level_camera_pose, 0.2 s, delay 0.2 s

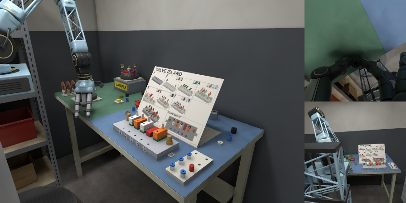R -372 412 993, 0 100 -5, 8 -5 -100, 18, tips 0 -21 175, 30 116 165, 0 20 178, -30 110 169. Base. Camera 443, 0 35 94, 100 0 0
R407603498500600495508495400018t500500500i500500500m500500500r500500500 B500500500

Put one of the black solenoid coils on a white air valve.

R418590491500600496506496400004t500508498i500491505m500488496r500498501
